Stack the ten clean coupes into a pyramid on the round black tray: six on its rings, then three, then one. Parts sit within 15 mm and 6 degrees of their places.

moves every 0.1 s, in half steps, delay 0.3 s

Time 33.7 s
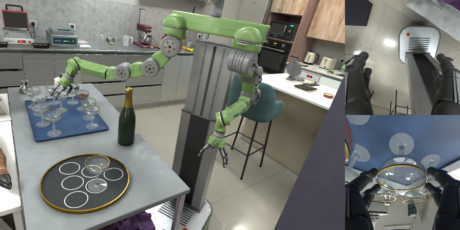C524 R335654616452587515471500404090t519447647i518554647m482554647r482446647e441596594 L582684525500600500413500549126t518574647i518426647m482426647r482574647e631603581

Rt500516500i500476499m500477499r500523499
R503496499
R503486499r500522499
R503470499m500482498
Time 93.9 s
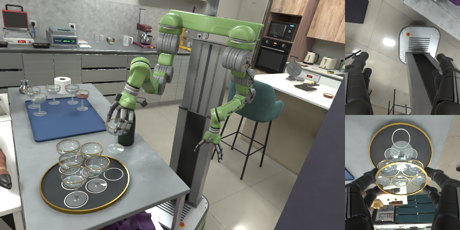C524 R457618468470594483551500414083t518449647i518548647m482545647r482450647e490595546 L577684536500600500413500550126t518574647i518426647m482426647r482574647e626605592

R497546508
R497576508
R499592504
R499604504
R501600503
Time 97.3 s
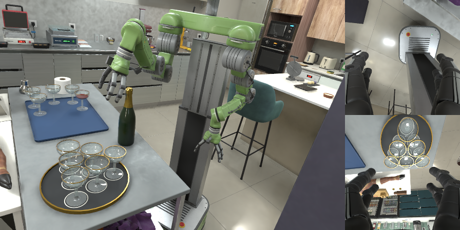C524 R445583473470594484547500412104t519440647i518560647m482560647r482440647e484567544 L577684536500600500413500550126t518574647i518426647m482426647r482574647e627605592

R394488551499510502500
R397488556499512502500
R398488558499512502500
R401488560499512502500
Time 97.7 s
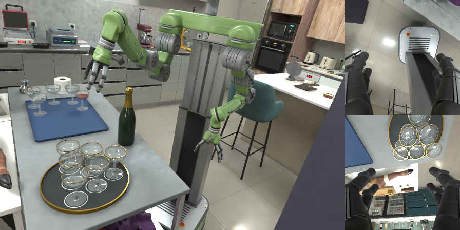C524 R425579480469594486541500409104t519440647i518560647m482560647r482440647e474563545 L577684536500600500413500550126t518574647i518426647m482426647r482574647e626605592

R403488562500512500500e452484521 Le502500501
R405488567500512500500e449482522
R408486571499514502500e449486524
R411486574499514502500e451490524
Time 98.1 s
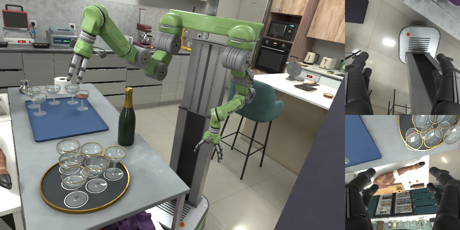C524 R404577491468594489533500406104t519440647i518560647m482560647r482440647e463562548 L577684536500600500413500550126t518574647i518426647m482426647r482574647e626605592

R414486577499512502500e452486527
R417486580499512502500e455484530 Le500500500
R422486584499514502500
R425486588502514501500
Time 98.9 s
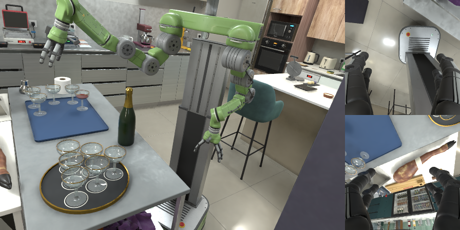C524 R367572522467594495516500401104t519440647i518560647m482560647r482440647e444555560 L577684536500600500413500550126t518574647i518426647m482426647r482574647e626605592

R449484605499514502500
R455486605499512502500
R459484606502512501500
R465484608502514501500
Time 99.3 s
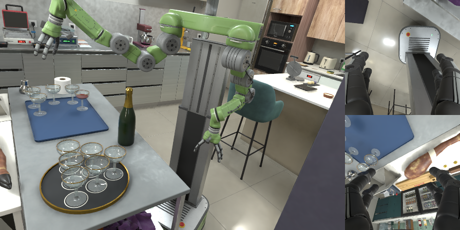C524 R354570542466594498506500400104t519440647i518560647m482560647r482440647e435552568 L577684536500600500413500550126t518574647i518426647m482426647r482574647e626605592

R468484612502514501500e483478553 Le500502500
R473486614499514502500e485482554
R478486613499512502500e485486554
R483490615500512500500e486492555
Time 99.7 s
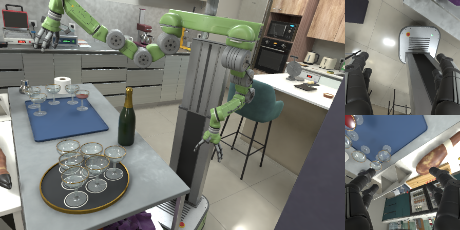C524 R344568564466594501497500400104t519440647i518560647m482560647r482440647e430549578 L577684536500600500413500550126t518574647i518426647m482426647r482574647e626605592

R487496617502512501500e490492556 Le501498498
R492506616502512501500
R495514613500512500500
R497522612499512502500
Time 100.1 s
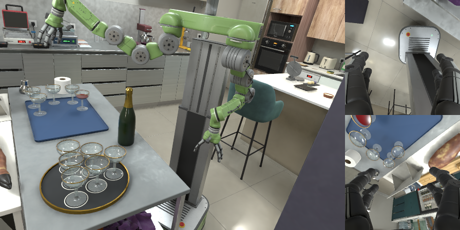C524 R339565587466594504488500401104t519440647i518560647m482560647r482440647e426545589 L577684536500600500413500550126t518574647i518426647m482426647r482574647e626605592

R500534611501512503500
R504548606502512501500
R507558598500510500500
R508570588500508500500
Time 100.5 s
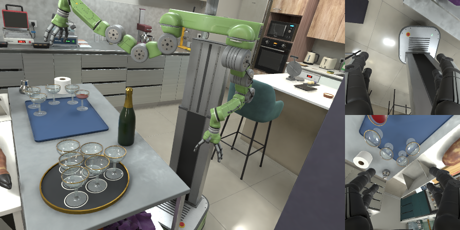C524 R337568611467594507479500402104t519440647i518560647m482560647r482440647e425546601 L577684536500600500413500550126t518574647i518426647m482426647r482574647e626605593

R508580582502508501500
R508588571502508501500
R509594563500506500500
R509600552500504500500
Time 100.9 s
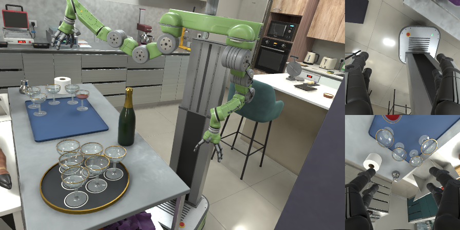C524 R337580631467594509473499404104t519440647i518560647m482560647r482440647e426555611 L577684536500600500413500550126t518574647i518426647m482426647r482574647e626605593

R508598541502504501500
R507564522
R504524506
R503498499499500502500
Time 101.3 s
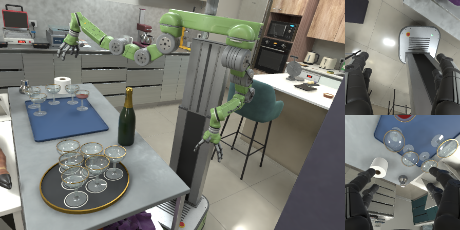C524 R338600645468594510469500405104t519440647i518560647m482560647r482440647e428567617 L577684536500600500413500550126t518574647i518426647m482426647r482574647e626605593

hold
hold
hold
hold
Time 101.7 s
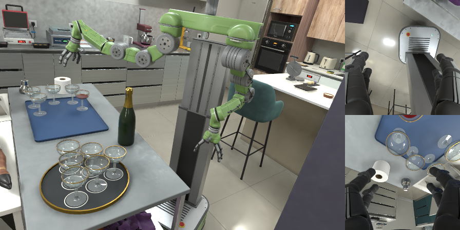C524 R339608648468594511467500405104t519440647i518560647m482560647r482440647e429572618 L577684536500600500413500550126t518574647i518426647m482426647r482574647e626605593

hold
R503498497
hold
hold
hold
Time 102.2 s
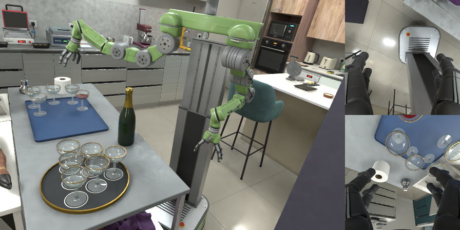C524 R339608648468594511467500405104t519440647i518560647m482560647r482440647e429572618 L577684536500600500413500550126t518574647i518426647m482426647r482574647e626605593

R504544508
R504590518500502500500
R506618519
R503608516
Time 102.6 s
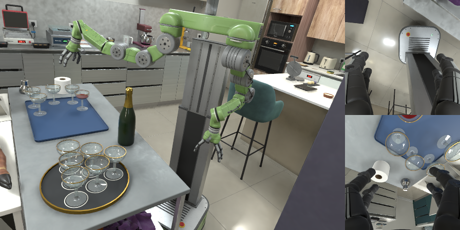C524 R339608648467594511467500405104t519440647i518560647m482560647r482440647e430572618 L577684536500600500413500550126t518574647i518426647m482426647r482574647e626605593

R504600508
R503580503
R504560499
R504540499
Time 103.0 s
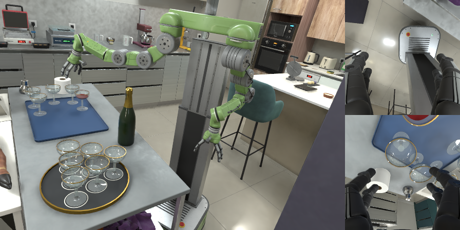C524 R340631652468594511466500406104t519440647i518560647m482560647r482440647e431582619 L577684536500600500413500550126t518574647i518426647m482426647r482574647e626605593

R503520499
R503506499
hold
hold
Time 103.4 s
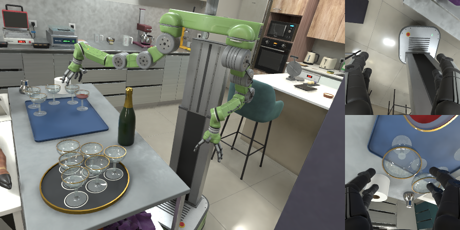C524 R340643652468594511466500406104t519440647i518560647m482560647r482440647e433586619 L577684536500600500413500550126t518574647i518426647m482426647r482574647e626605593

R503514497502502501500
R503534497
R503546497
R503544499t500502500i500497500m500498500r500503500
R503536499t500508500i500492500m500493500r500509500
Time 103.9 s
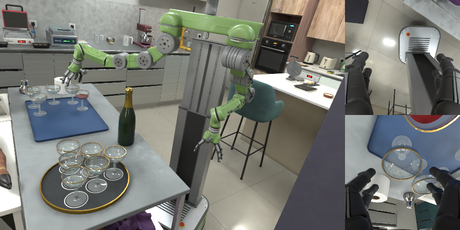C524 R340644652468594512466500406104t519440647i518560647m482560647r482440647e433587619 L577684536500600500413500550126t518574647i518426647m482426647r482574647e626605593

R503524499t500511500i500488500m500489500r500512500
R503510499t500510500i500488500m500489500r500512500
Ri500495500m500490500r500505500
Rt500494500i500499500m500500499r500501500
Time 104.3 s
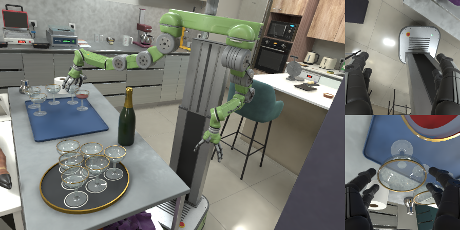C524 R340653652468594512466500406098t519443647i518557647m482557647r482443647e433589619 L577684536500600500413500550126t518574647i518426647m482426647r482574647e626605593

Rt500499500i500490500m500493500r500508500
Rt500507501i500482500m500485500r500517500
R503496499t500513500i500476499m500478499r500524498
R503486499
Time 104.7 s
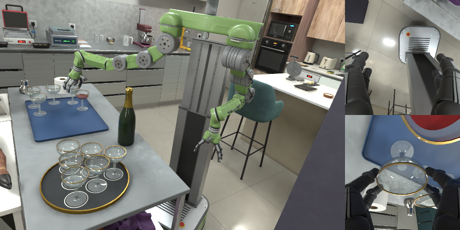C524 R340655652468594512466500406088t519446647i518551646m482550646r482450646e433590619 L577684536500600500413500550126t518574647i518426647m482426647r482574647e626605593

R503472499r500524498
R501442498
R499418496
R501396485500498500500
